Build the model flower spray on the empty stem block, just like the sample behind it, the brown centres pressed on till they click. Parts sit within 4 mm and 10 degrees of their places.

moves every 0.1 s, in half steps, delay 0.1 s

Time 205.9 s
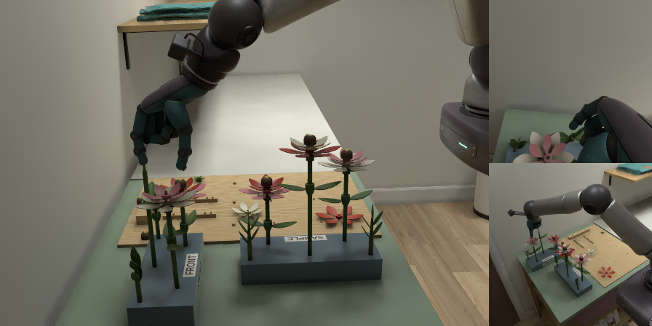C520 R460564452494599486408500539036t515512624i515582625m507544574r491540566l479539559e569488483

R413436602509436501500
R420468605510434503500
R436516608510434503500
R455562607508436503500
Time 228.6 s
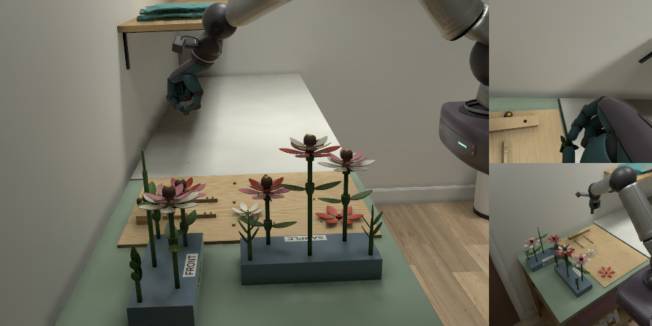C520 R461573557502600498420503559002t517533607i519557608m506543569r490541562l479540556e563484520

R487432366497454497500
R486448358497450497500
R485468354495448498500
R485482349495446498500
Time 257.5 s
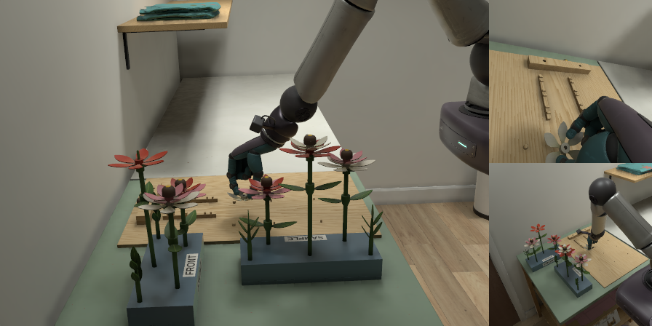C520 R492611526490599487421500561014t515527624i515567625m507544569r490541561l479540556e565487492

R445384418500494500500
R443386417500494500500e551464489
R442388415500494500500
R441394413500494500500
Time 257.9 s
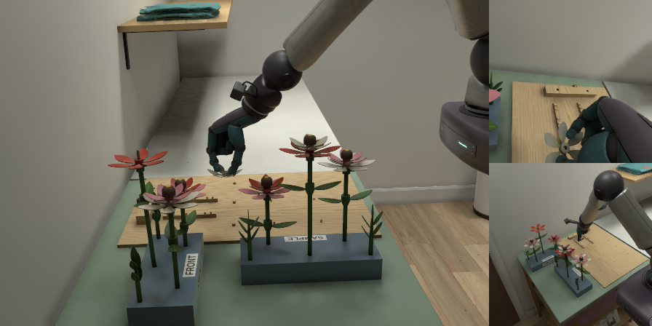C520 R482592512490599487419500558014t515527624i515567625m507544569r490541561l479540556e574480490

R437398408500494500500
R435404403500494500500
R432410400500494500500
R430418396498492501500
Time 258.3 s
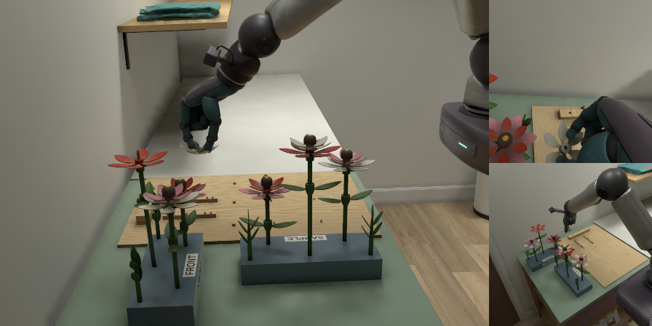C520 R471574496491599487417500555014t515527624i515567625m507544569r490541561l479540556e577480487

R428424395498492501500
R429432399498492501500
R437442406500494500500
R452468431
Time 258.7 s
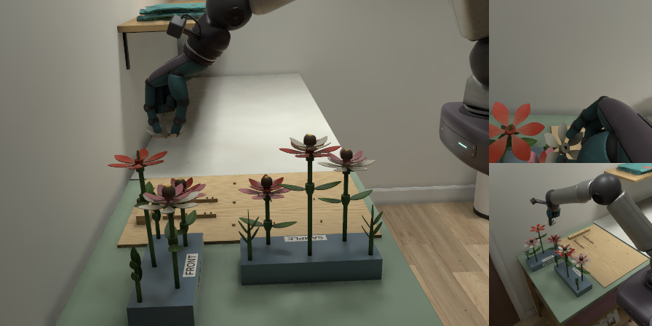C520 R458562477492599486414500552014t515527624i515567625m507544569r490541561l479540556e571486484

R470494454500496500500
R485508478
hold
R500500500499500503500
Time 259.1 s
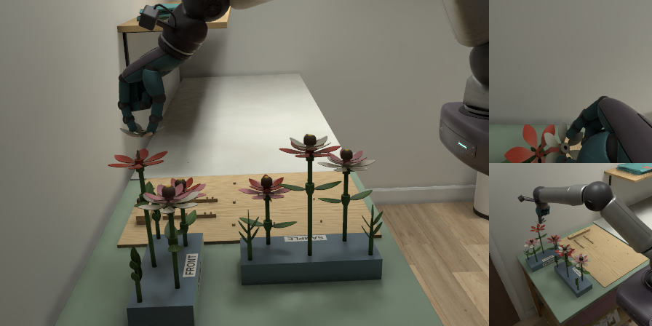C520 R453560469493599486413500550014t515527624i515567625m507544569r490541561l479540556e567490482

hold
hold
hold
R502500499
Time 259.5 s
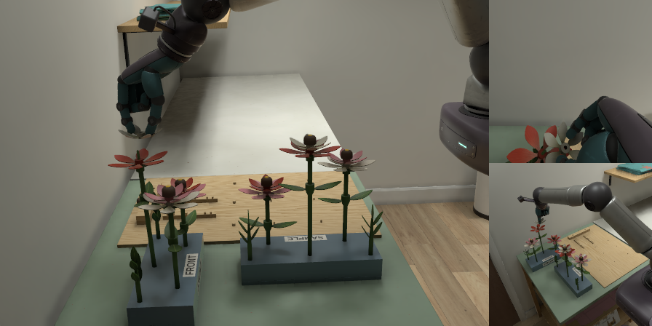C520 R453560469492599486413500550014t515527624i515567625m507544569r490541561l479540556e568490482

R500502494
R500502489
R500502489
R500502489
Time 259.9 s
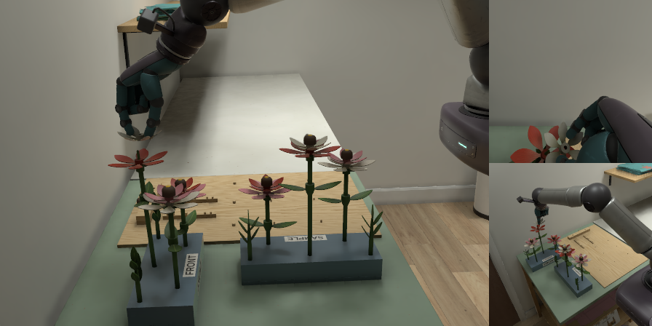C520 R452561467492599486413500550014t515527624i515567625m507544569r490541561l479540556e567491481

R500502489
R500502489
R500502489
R501502491
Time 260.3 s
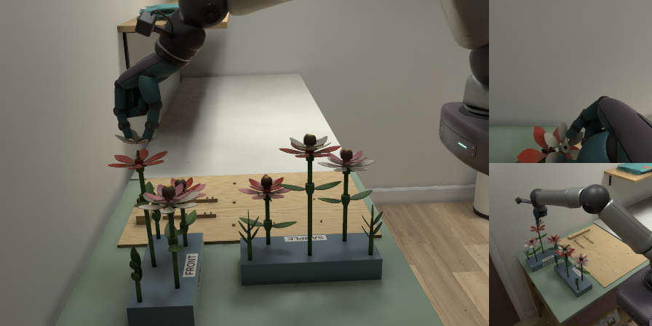C520 R452562465492599486413500550014t515527624i515567625m507544569r490541561l479540556e567492480

R501504491497500499500
R502506493
R501510497
R503510501
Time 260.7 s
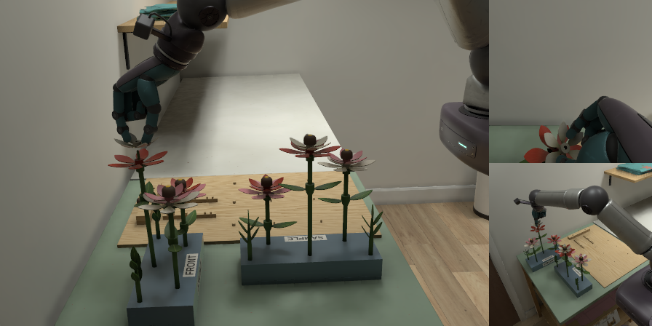C520 R452563463492599485413501550014t515527624i515567625m507544569r490541561l479540556e566493480

R503512501
R503512503
R505512502
R507510502
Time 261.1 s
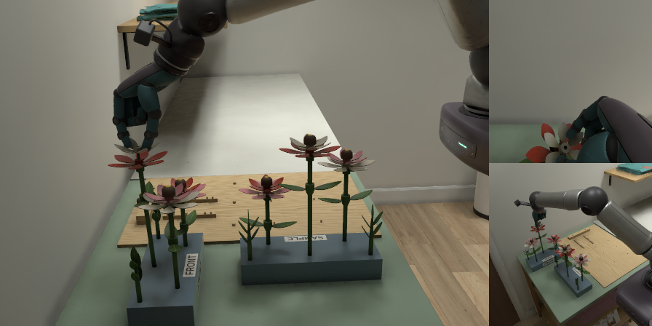C520 R452565463492599485413501550014t515527624i515567625m507544569r490541561l479540556e566494479

R509510501
R511508500
R511508502
hold
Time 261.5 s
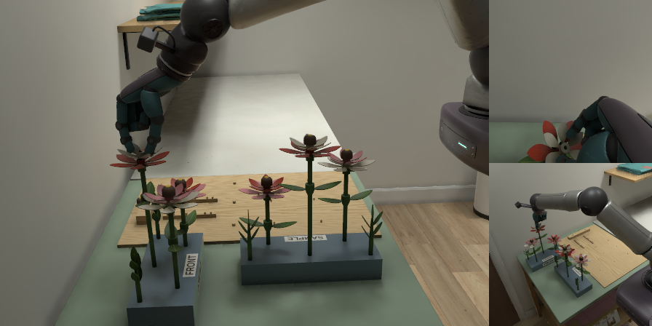C520 R453567463492599485413501550014t515527624i515567625m507544569r490541561l479540556e567493479

R505502502
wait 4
R503498503
hold
hold
R503496503t500502500i500499500
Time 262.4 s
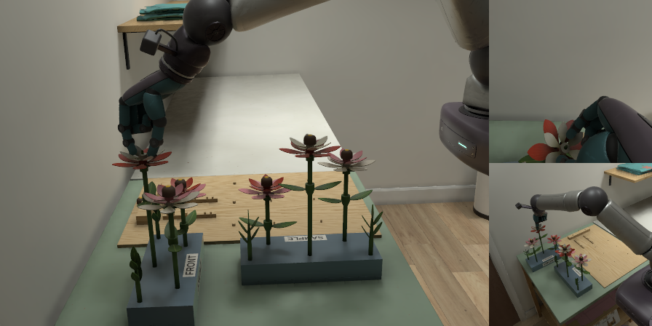C520 R454568463492599485413501550014t515527624i515567625m507544569r490541561l479540556e567493478

Rt500496500i500505500m500499501r500500501l500500501
Rt500488500i500513500m499500502r500500502l500500502
Rt500484500i500516500m499501503r500501503l500500503
Rt500487500i500514500m500500502r500500502l500500502
Ri500508500m500500504r500500502
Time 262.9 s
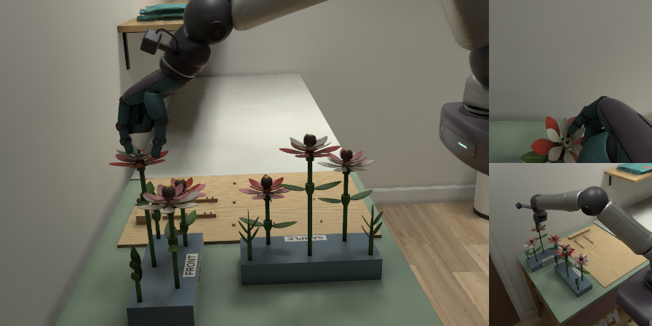C520 R454568463492599485413501550032t515515624i515580625m506544571r490542564l478540558e567493479

Ri500502500m500499503l500499501
Ri500499500r500499501
R503496503r500499501
R504486505r500499501
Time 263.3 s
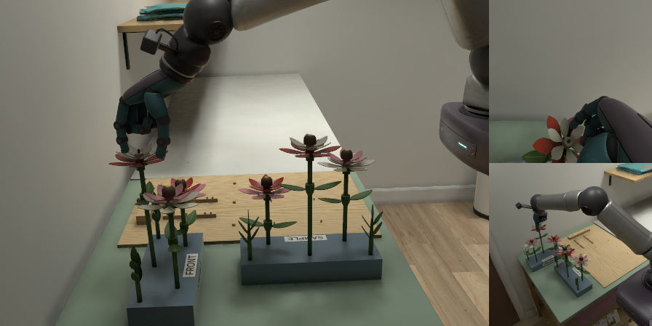C520 R454568463492599485413501550039t515510624i515584625m506543574r490540565l478539559e567493479

R505470509
R508448516500502500500
R516436537501508502500
R530438574499520503500
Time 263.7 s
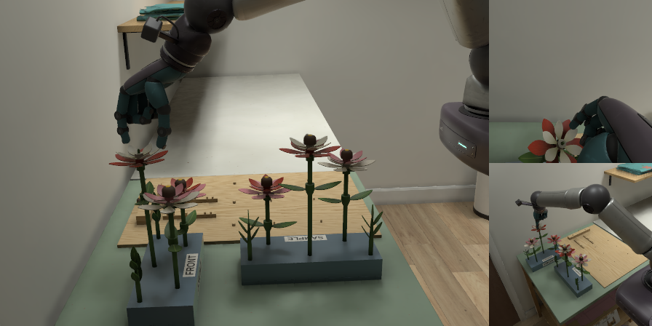C520 R455561466492599485414500551039t515510624i515583625m506543574r490540566l478539559e569490480

R539454607498532505500
R533476633498540505500
R517500641498544505500
R496526641498546505500
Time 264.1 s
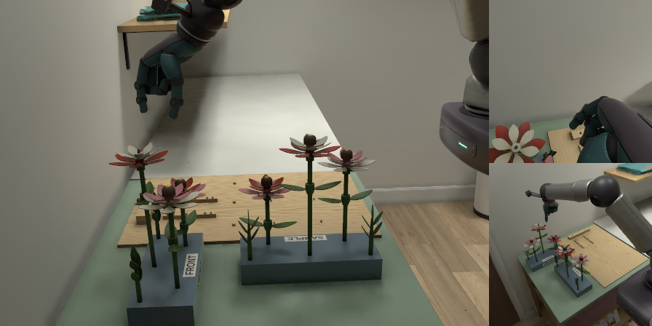C520 R459555486486598486427499568039t515510624i515583625m506543574r490540566l478539559e575483483

R477544637498546505500
R464560631498544505500
R456568626498542505500
R452572621496542506500
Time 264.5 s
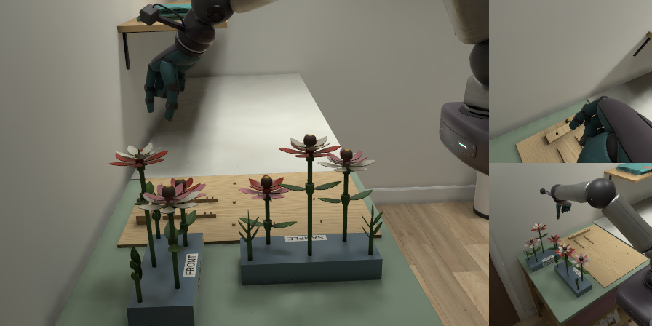C520 R454565509480597489448498585039t515510624i515583625m506543574r490540566l478539559e566490485

R449574618498540505500
R448576616498540505500
R448576616498540507500
R448578616498540507500
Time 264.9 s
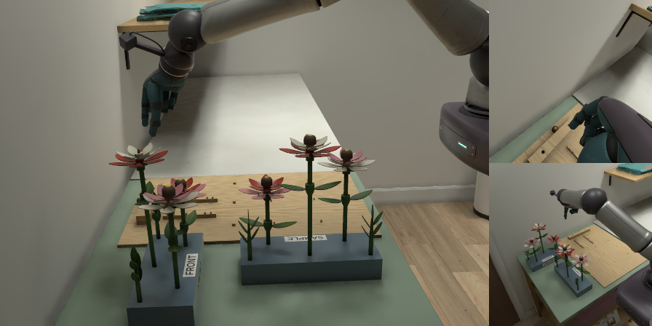C520 R444578529475597493470499595039t515510624i515583625m506543574r490540566l478539559e552504490

R448576612498540507500
R453572606498538505500
R456562594498532505500
R468548574498524505500
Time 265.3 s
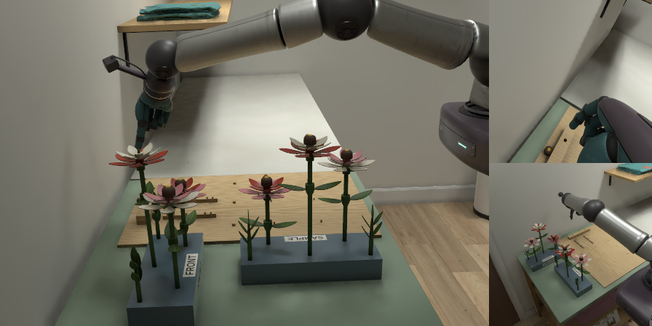C520 R435591547471596499492499600039t515510624i515583625m506543574r490540566l478539559e540524503

R479532551498516505500
R491516527499510503500
hold
hold
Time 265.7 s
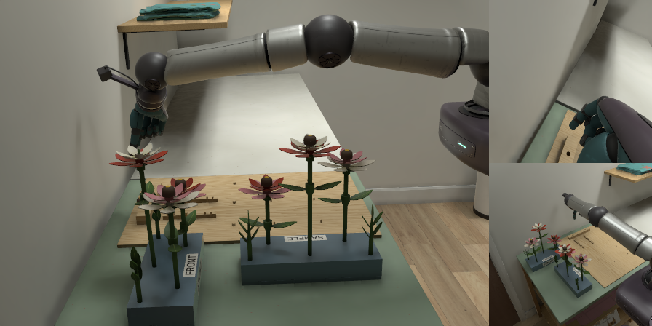C520 R432595554469595500500500600039t515510624i515583625m506543574r490540566l478539559e537534512

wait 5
R504498499
hold
hold
hold
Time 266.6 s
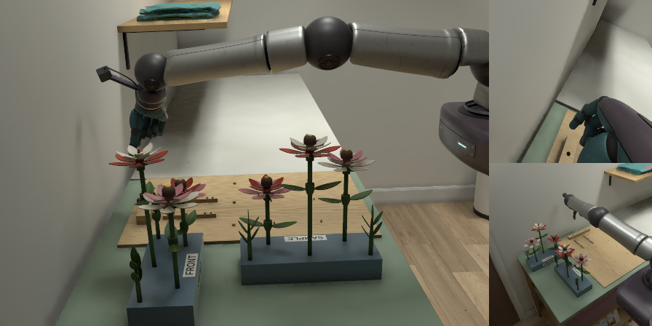C520 R432595554469595500500500600039t515510624i515583625m506543574r490540566l478539559e537534511

hold
R503504503e500510504
R503518503e500522504
R503536501e500540504
R504554500e499552503
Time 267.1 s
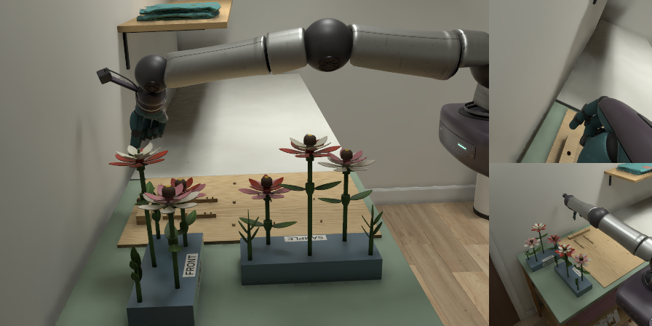C520 R432598554469595500500500600039t515510624i515583625m506543574r490540566l478539559e537537512

R504558500e499558503
R504556500e499560503
R503554501e499562503
R503550501e499558503
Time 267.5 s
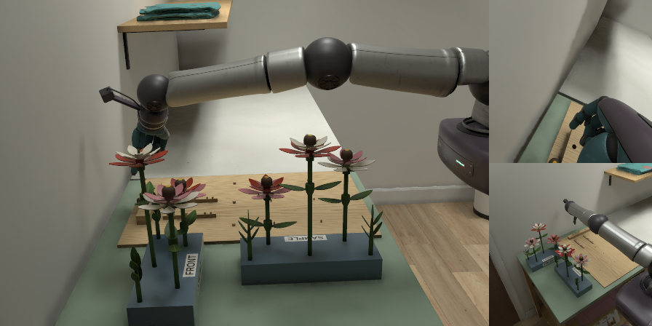C520 R432608554469595500500500600039t515510624i515583625m506543574r490540566l478539559e537547512

R503544501e499552503
R503540501e501546504
R503542501e501550504
R503540501e501550504
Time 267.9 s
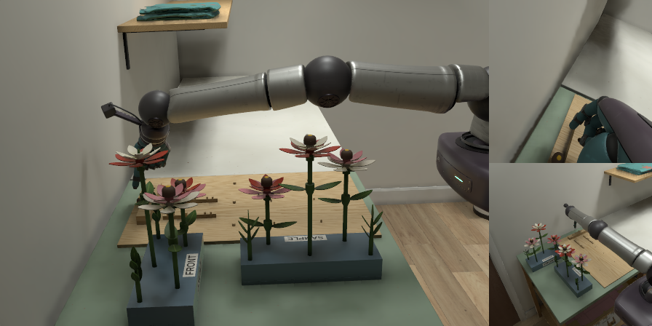C520 R432616554469595500500500600039t515510624i515583625m506543574r490540566l478539559e537555512

R503528501e501542502
Re501524504
hold
hold
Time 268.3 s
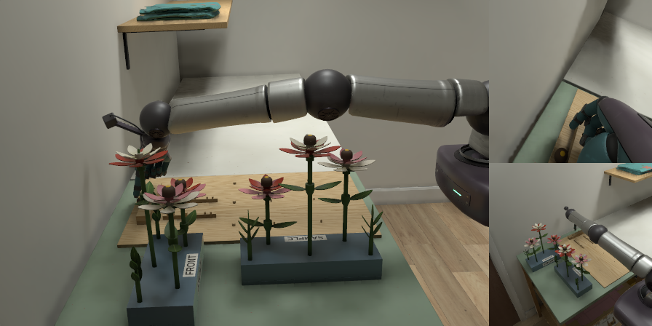C520 R432620554469595500500500600039t515510624i515583625m506543575r490540566l478539559e537559512

hold
Rt500506500i500494500
R504504500t500503500i500496500l501500500
R504508500t501515499i501485499m500500498r500500498l501500499
R504512499t500504500i500495500m500500499r500500501l501500500
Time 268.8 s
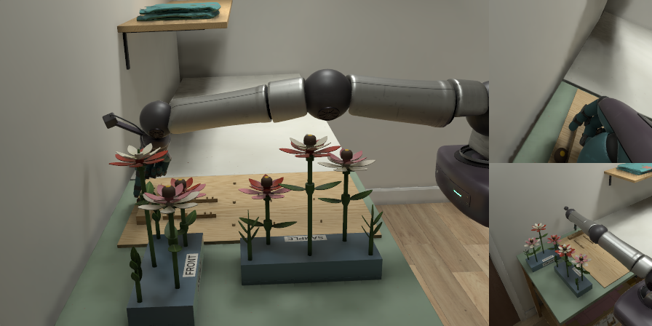C520 R432620554469595500500500600033t515514624i515579625m506543574r490540566l479539559e537559512

R502514499t500503500i500496500m500501500r500500501
R502514499t500503500i500495500m500500501r500500501
R503512501t501515497i502484496m500500498r500500498l500501498
R503512501t500503500i500496500m500500501r500500499l500500501
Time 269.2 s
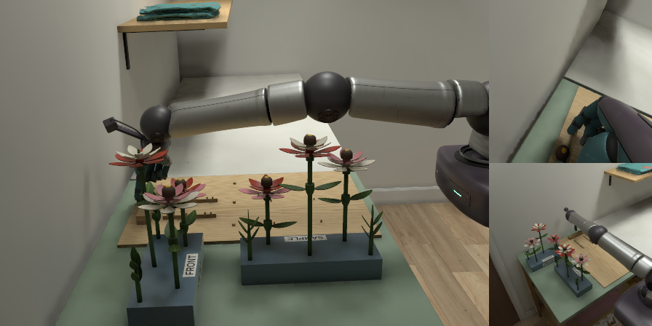C520 R432623554469595500500500600021t515521624i515571625m506544574r490540566l479539559e537561512

R503512501t499497501i499506501m500500501r500500501l500500501
R503514501r500500501
R504514500
R504514500t500498500
